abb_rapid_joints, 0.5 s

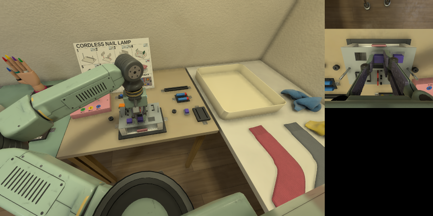R joints -59 98 77 127 74 96 118, 588 -36 93, -3 0 -100, 14 99 0, 23. Torso joints 619. Base. Camera 230 -25 546, 63 -21 -75, -31 -95 0
MoveAbsJ [-58.8,97.9,76.9,126.9,74.2,96.3,118.3], vmax, fine, tool0;
g_MoveTo 22.8;
Set_torso [619.0];
Set_base [0.0,0.0,0.0];

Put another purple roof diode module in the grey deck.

MoveAbsJ [-58.9,97.9,76.9,127.0,74.3,96.3,118.2], vmax, fine, tool0;
g_MoveTo 37.8;
Set_base [0.2,-0.1,0.0];
